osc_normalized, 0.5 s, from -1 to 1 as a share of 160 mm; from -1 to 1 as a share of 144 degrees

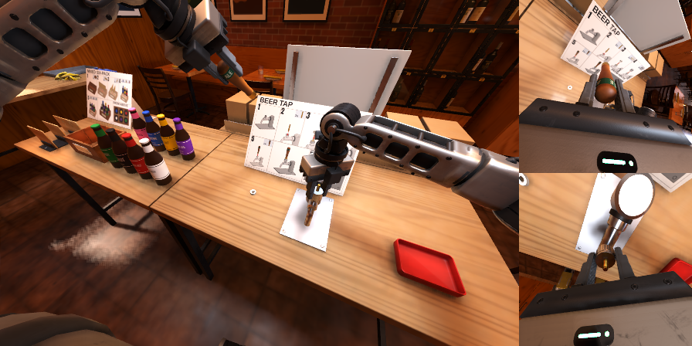R 473 -53 137, 0 0 -100, 47 -88 0, 33. L 532 194 405, 65 -35 -67, 0 -88 47, 30. Base. Camera 121 21 498, 72 19 -67, 25 -97 0

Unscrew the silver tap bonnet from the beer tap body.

[0.001, -0.004, 0.000, 0.000, 0.000, 0.397, 1.00, 0.000, 0.000, 0.000, 0.000, 0.000, 0.000, 1.00, 0.000, 0.000, 0.000]
